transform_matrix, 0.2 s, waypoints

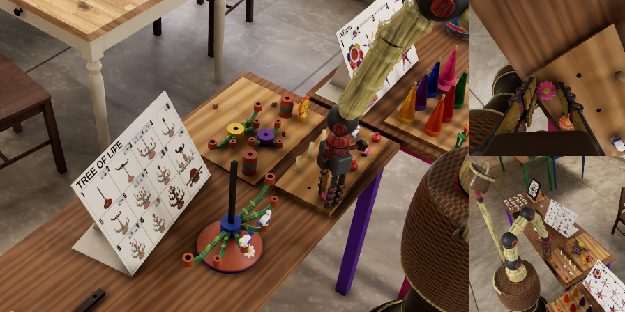R 380 196 49, 0 1 -100, 94 -34 0, 39. Base. Camera -284 1311 1387, 49 -53 -69, -71 -71 4
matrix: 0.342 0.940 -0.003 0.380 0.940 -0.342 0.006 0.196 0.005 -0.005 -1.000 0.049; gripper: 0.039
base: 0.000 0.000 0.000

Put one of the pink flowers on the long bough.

matrix: 0.342 0.940 -0.002 0.380 0.940 -0.342 0.007 0.196 0.006 -0.004 -1.000 0.049; gripper: 0.026
